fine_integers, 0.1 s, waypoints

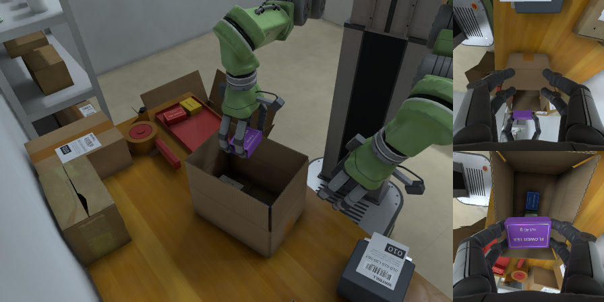R 577 -76 996, -1 -1 -100, 99 13 -1, 66, tips 19 -42 146, 18 41 147, -18 41 146, -18 -41 146. L 587 154 990, 1 -42 -91, 100 3 0, 44, tips 19 30 147, 18 -30 146, -18 -30 147, -18 31 146. Base. Camera 1056 298 1536, -54 -49 -69, -62 78 -7
57716,-7603,99644,-20636,-23625,172,6648,1854,-4151,14643,1842,4097,14680,-1842,4089,14634,-1842,-4125,14650,58682,15410,98954,19511,20048,-4381,4434,1869,3018,14697,1842,-3016,14649,-1842,-3024,14663,-1842,3078,14638,0,0,0

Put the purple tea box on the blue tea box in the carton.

58809,-4751,98680,-22153,-22233,-29,5198,1855,-3385,14563,1842,2883,14561,-1842,2877,14537,-1842,-2885,14561,58692,15459,98965,19509,20045,-4384,4447,1870,3027,14695,1842,-3027,14643,-1842,-3035,14657,-1842,3088,14632,-22,53,2
